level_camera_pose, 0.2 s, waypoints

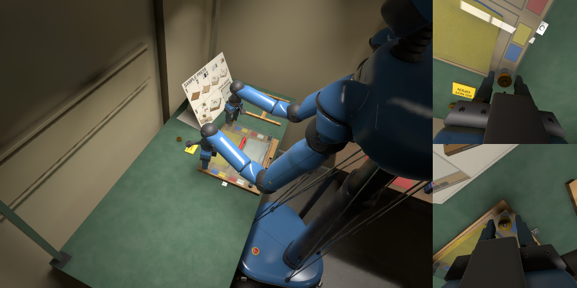R 181 1023 1077, 1 100 0, 78 0 62, 45. L 44 1024 761, 0 100 0, -19 0 -98, 45. Base. Camera 1069, 7 75 65, 100 -9 0
R545756519501600500578500562045 L511756440500600500481500402045 B500500500

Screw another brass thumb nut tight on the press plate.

L511756440500600500522500402045
